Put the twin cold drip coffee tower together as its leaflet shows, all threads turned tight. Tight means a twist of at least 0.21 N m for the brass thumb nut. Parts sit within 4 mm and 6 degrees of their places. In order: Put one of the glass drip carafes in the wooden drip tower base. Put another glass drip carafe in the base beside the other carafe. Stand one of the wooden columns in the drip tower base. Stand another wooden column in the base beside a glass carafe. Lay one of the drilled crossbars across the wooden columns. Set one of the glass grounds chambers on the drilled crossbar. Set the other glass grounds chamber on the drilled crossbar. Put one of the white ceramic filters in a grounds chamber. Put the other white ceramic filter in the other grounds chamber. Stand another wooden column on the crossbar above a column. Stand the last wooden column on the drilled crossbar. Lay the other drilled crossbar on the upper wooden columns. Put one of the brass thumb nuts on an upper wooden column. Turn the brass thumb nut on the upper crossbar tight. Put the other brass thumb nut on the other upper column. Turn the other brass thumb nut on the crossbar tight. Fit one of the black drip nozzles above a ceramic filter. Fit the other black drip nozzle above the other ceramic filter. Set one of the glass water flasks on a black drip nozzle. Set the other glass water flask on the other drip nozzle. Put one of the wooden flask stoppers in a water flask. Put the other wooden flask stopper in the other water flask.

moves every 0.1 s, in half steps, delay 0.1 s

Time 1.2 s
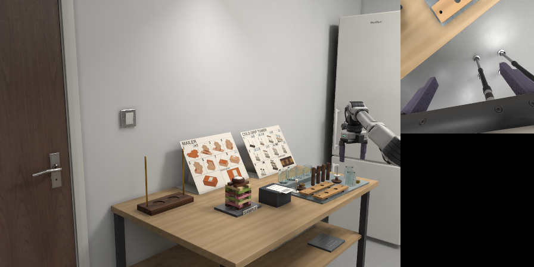C509 R671592651500600500593500537110e675564566

hold
R500496500
R500486500e500486500
R500470500e500470500
R500458500e500458500
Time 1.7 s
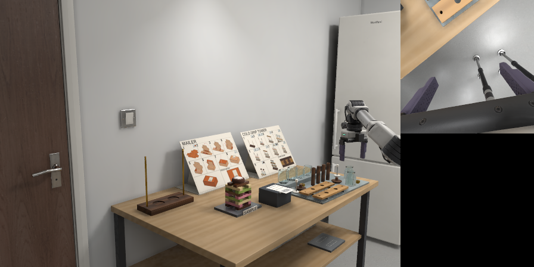C509 R670590651500600500593500537110e675563566

R500448500e499454502
R500448500e499452502
R500452500e500454500
R500458500e500456500
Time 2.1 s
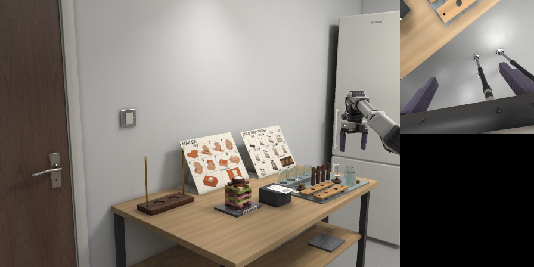C509 R671579651500600500593500537110e675553566

R500456500e500456500
R500456500e500456500
R500456500e500456500
R500456500e500456500
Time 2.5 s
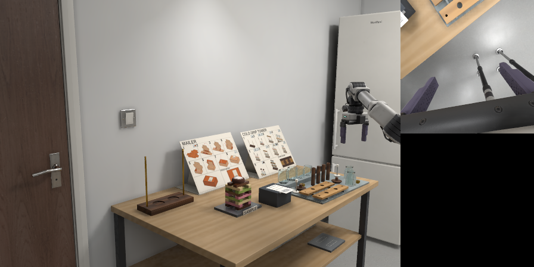C509 R671570651500600500593500537110e675544566

R500458500e500456500
R500462500e501458498
R500474500e499466497
R500486500e499482497
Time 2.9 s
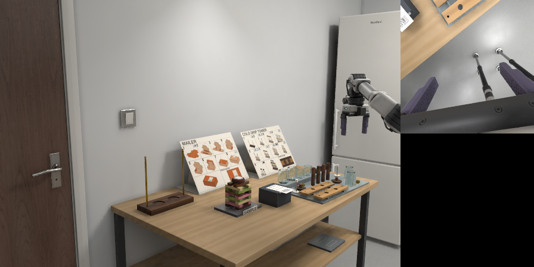C509 R671561651500600500593500537110e675534566

R500496500
hold
hold
hold
hold
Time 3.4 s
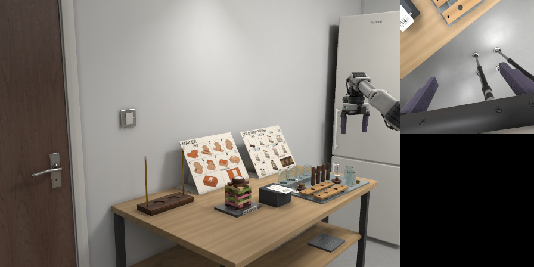C509 R671561651500600500593500537110e675532566

B501502501
B503506504
B505511508
B508516512
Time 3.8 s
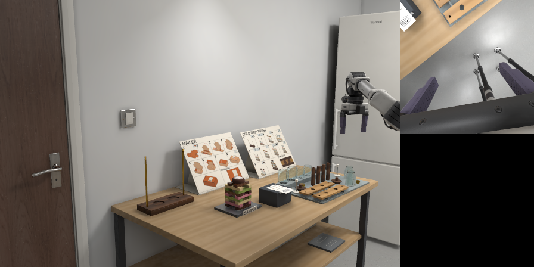C509 R669560651500600500593500538110e674532566

B510520515
B512525518
B514529521
B516533524
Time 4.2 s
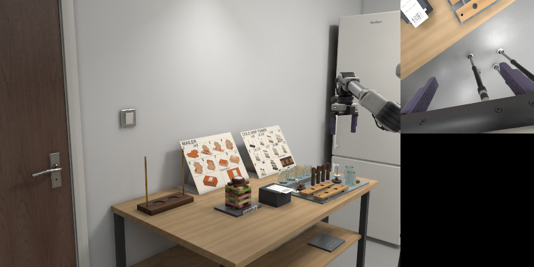C509 R655560647500600500591500542110e665532562

B517536526
B518539528
B519541530
B520543531
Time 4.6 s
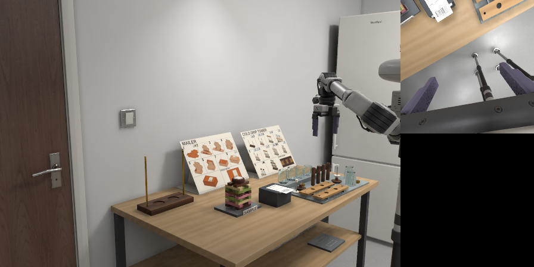C509 R631561639500600500587500549110e649532556

B520545532
B520545532
B521545533
B521544532
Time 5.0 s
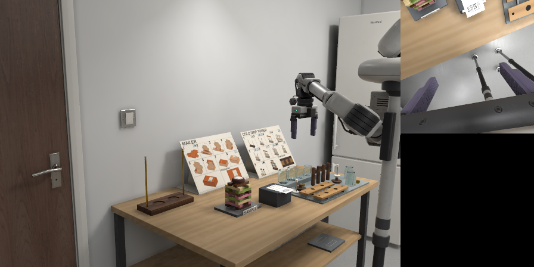C509 R604561627500600500582500557110e630532546

B520544531
B519542530
B518540529
B517537527
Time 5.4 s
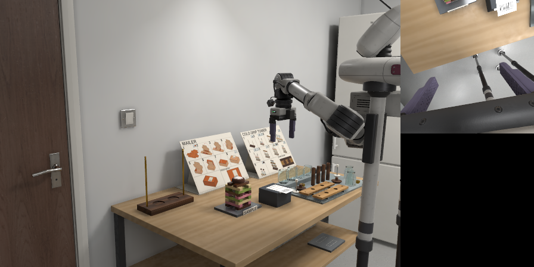C509 R579561612500600500577500564110e612532534

B516533524
B514529522
B512526519
B511522516
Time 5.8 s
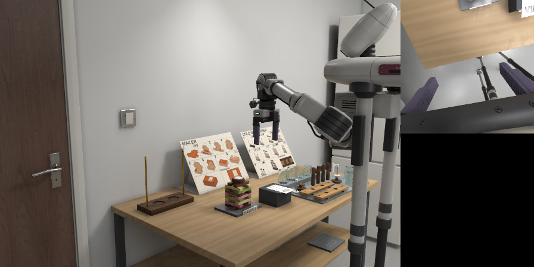C509 R561561600500600500572500569110e599532524

B509517512
B506512509
B503507505
hold
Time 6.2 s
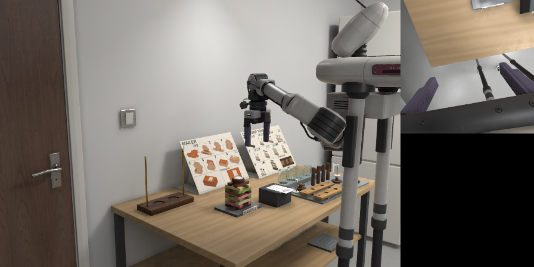C509 R553561594500600500570500572110e592532518

hold
hold
hold
hold
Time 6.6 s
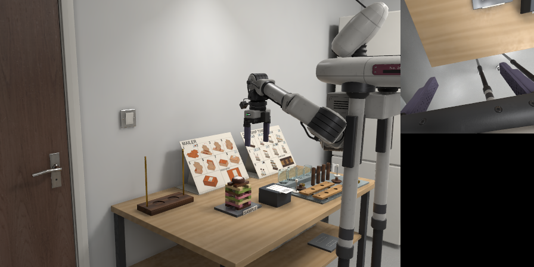C509 R553561594500600500570500572110e592532518

E496500
E476498
E445496
E414494
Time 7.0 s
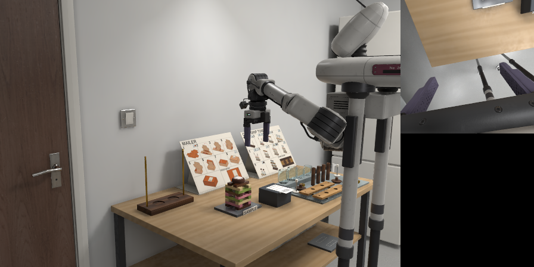C509 R553561594500600500569500572110e592532518

E397493
E400493
E425494
hold
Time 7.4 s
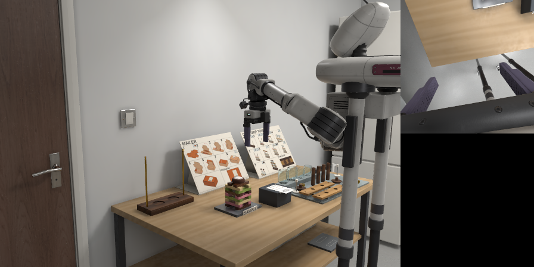C509 R553561594500600500569500572110e592532518

hold
hold
hold
hold
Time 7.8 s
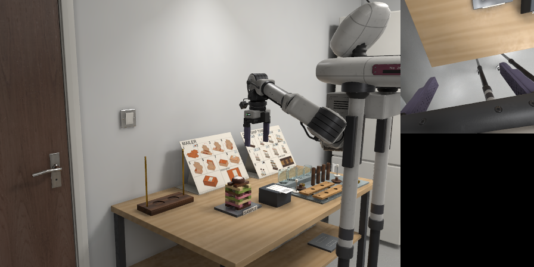C509 R553561594500600500569500572110e592532518

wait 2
R511500511
R524500525
R542498548500502500500
R558494568502504501460e479464524
